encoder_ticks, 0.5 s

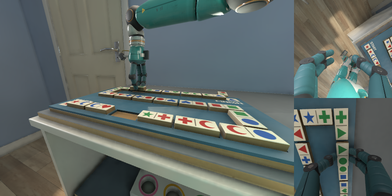R joints 124 18 -73 52 -90 93 -105, 587 87 55, 1 0 -100, 97 -24 1, 25, tips 0 -22 145, 12 20 146, -12 20 147. L joints 144 118 -83 124 -63 109 -14, 345 391 217, 0 1 -100, 60 -80 -1, 45, tips 0 31 145, 12 -30 147, -12 -30 147. Torso joints 321. Base. Head 6 17. Camera 181 9 127, 95 10 -30, 10 -99 0
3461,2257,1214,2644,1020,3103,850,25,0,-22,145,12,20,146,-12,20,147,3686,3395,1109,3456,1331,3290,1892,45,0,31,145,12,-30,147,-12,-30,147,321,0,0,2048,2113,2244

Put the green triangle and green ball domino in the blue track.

3452,2257,1210,2648,1016,3094,852,28,0,-24,145,12,23,146,-12,22,147,3686,3395,1109,3456,1331,3290,1892,45,0,32,145,12,-31,147,-12,-30,147,321,0,0,2048,2112,2244
